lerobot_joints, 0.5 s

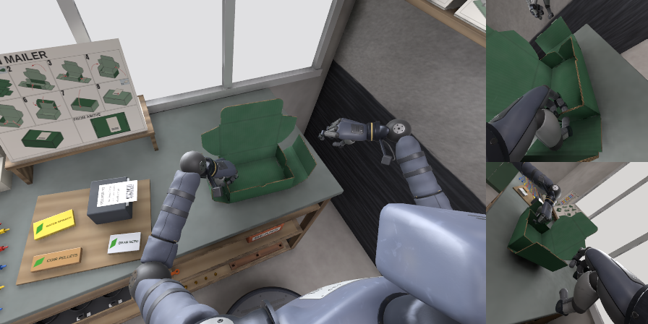R joints 24 42 -5 90 95 -69 -72, 576 -279 134, 41 32 -85, 25 86 44, 30, tips 16 16 107, 16 78 107, 6 44 75, -10 40 66, -21 39 60. L joints 35 24 -33 91 60 -78 -38, 544 99 30, 3 1 -100, -34 94 0, 0, tips 15 -37 105, 20 -51 108, 6 -45 63, -10 -43 56, -22 -42 50. Torso joints 641. Base. Camera 93 216 810, 55 -21 -81, -27 -96 7
{"right_j1.pos": 23.7, "right_j2.pos": 41.9, "right_j3.pos": -5.2, "right_j4.pos": 90.2, "right_j5.pos": 95.2, "right_j6.pos": -68.8, "right_j7.pos": -71.6, "right_grip.pos": 31, "right_thumb_x.pos": 15.8, "right_thumb_y.pos": 16.3, "right_thumb_z.pos": 106.8, "right_index_x.pos": 16.0, "right_index_y.pos": 77.8, "right_index_z.pos": 107.4, "right_middle_x.pos": 6.0, "right_middle_y.pos": 43.9, "right_middle_z.pos": 74.6, "right_ring_x.pos": -9.8, "right_ring_y.pos": 40.3, "right_ring_z.pos": 66.1, "right_little_x.pos": -21.4, "right_little_y.pos": 38.6, "right_little_z.pos": 59.8, "left_j1.pos": 35.1, "left_j2.pos": 24.1, "left_j3.pos": -33.0, "left_j4.pos": 91.1, "left_j5.pos": 60.2, "left_j6.pos": -77.7, "left_j7.pos": -37.5, "left_grip.pos": 0, "left_thumb_x.pos": 14.5, "left_thumb_y.pos": -36.7, "left_thumb_z.pos": 105.5, "left_index_x.pos": 19.6, "left_index_y.pos": -50.8, "left_index_z.pos": 107.6, "left_middle_x.pos": 6.5, "left_middle_y.pos": -45.0, "left_middle_z.pos": 62.7, "left_ring_x.pos": -9.9, "left_ring_y.pos": -43.1, "left_ring_z.pos": 55.9, "left_little_x.pos": -21.9, "left_little_y.pos": -41.9, "left_little_z.pos": 50.2, "t1.pos": 641.1, "forward.pos": 0.0, "left.pos": 0.0, "turn_left.pos": 0.0}

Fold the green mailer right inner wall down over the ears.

{"right_j1.pos": 24.1, "right_j2.pos": 41.8, "right_j3.pos": -5.5, "right_j4.pos": 89.8, "right_j5.pos": 95.0, "right_j6.pos": -68.9, "right_j7.pos": -71.7, "right_grip.pos": 98, "right_thumb_x.pos": 15.5, "right_thumb_y.pos": -10.6, "right_thumb_z.pos": 123.5, "right_index_x.pos": 20.3, "right_index_y.pos": 105.4, "right_index_z.pos": 124.5, "right_middle_x.pos": 3.9, "right_middle_y.pos": 99.0, "right_middle_z.pos": 125.7, "right_ring_x.pos": -12.7, "right_ring_y.pos": 90.8, "right_ring_z.pos": 122.5, "right_little_x.pos": -26.2, "right_little_y.pos": 78.9, "right_little_z.pos": 106.4, "left_j1.pos": 34.9, "left_j2.pos": 23.9, "left_j3.pos": -33.3, "left_j4.pos": 90.0, "left_j5.pos": 60.0, "left_j6.pos": -77.4, "left_j7.pos": -37.8, "left_grip.pos": 1, "left_thumb_x.pos": 24.4, "left_thumb_y.pos": -58.8, "left_thumb_z.pos": 91.5, "left_index_x.pos": 24.0, "left_index_y.pos": -31.6, "left_index_z.pos": 92.7, "left_middle_x.pos": 6.5, "left_middle_y.pos": -45.0, "left_middle_z.pos": 62.6, "left_ring_x.pos": -10.0, "left_ring_y.pos": -43.3, "left_ring_z.pos": 55.9, "left_little_x.pos": -21.6, "left_little_y.pos": -42.1, "left_little_z.pos": 50.3, "t1.pos": 640.7, "forward.pos": -0.1, "left.pos": 0.0, "turn_left.pos": 0.0}
